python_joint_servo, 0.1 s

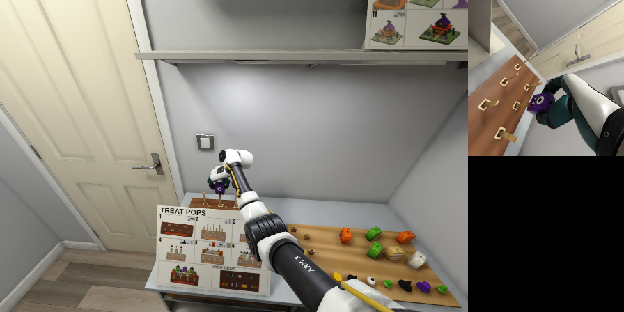R joints 50 6 57 32 -78 -69, 670 -221 179, 24 -13 -96, 47 88 1, 41, tips 15 18 124, 23 74 125, 6 74 125, -10 43 56, -22 42 51. Torso joints 456. Base. Head -23 33. Camera 75 -39 759, 77 -33 -55, -40 -92 0
arm.servo_j([0.872, 0.109, 0.994, 0.561, -1.360, -1.212])
arm.gripper.move(0.041)
arm.move_thumb(0.015, 0.018, 0.124)
arm.move_index(0.023, 0.074, 0.125)
arm.move_middle(0.006, 0.074, 0.125)
arm.move_ring(-0.010, 0.043, 0.056)
arm.move_little(-0.022, 0.042, 0.051)
torso.move(0.456)
base.move(0.000, 0.000, 0.000)
head.move(-0.409, 0.574)

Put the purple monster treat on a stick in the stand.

arm.servo_j([0.873, 0.109, 0.980, 0.565, -1.350, -1.223])
arm.gripper.move(0.027)
arm.move_thumb(0.016, 0.029, 0.122)
arm.move_index(0.023, 0.068, 0.125)
arm.move_middle(0.006, 0.068, 0.123)
arm.move_little(-0.022, 0.042, 0.050)
